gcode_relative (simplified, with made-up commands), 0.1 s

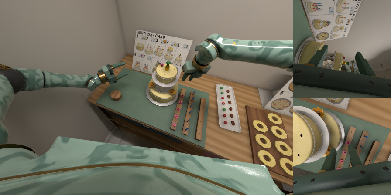R 524 -169 207, 21 6 -98, 25 -97 -1, 32. L 568 205 195, 63 -78 1, 0 1 100, 72. Base. Camera 112 9 614, 53 7 -84, 12 -99 0

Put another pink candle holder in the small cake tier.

T1 G91 G1 X-2.4 Y-5.3 Z-22.0
